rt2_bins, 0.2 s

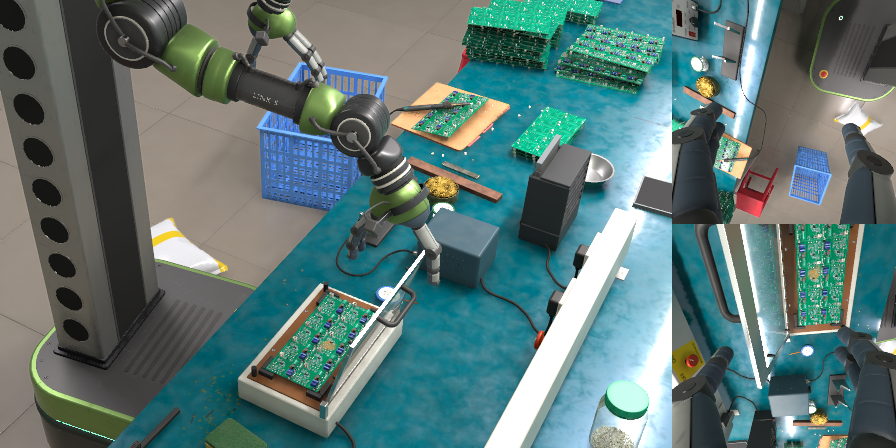R 593 -214 853, 0 0 -100, -99 15 0, 115, tips 0 -67 146, 12 65 148, -12 65 147. L 243 180 887, 22 0 -98, -97 -9 -22, 126, tips 0 75 145, 12 -74 147, -12 -74 147. Camera 871 -1271 1809, -26 73 -63, 94 35 2

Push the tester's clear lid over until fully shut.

0 111 130 128 128 128 128 1 128 128 128 128 128 128 128 128 128 128 128 128 128 128 128 0 128 128 128 128 128 128 128 128 128
